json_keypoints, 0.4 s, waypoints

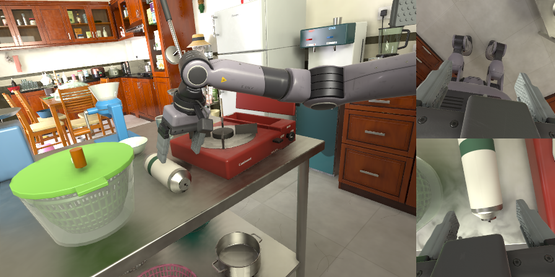R 645 -350 112, 35 -19 -92, -69 -71 -12, 86. L 341 -16 350, 0 0 -100, 0 -100 0, 94. Camera 483 171 338, 16 -92 -35, -99 -12 -11
{"right": {"points": [603.4, -327.3, 222.8, 681.6, -312.1, 118.6, 608.0, -387.4, 106.2]}, "left": {"points": [341.3, -16.2, 470.1, 341.4, -73.4, 350.1, 341.1, 40.6, 350.0]}}

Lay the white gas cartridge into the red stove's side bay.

{"right": {"points": [635.0, -341.6, 145.6, 713.2, -327.3, 41.3, 638.8, -401.7, 29.1]}, "left": {"points": [341.3, -16.4, 470.1, 341.3, -73.6, 350.2, 341.1, 40.4, 350.0]}}
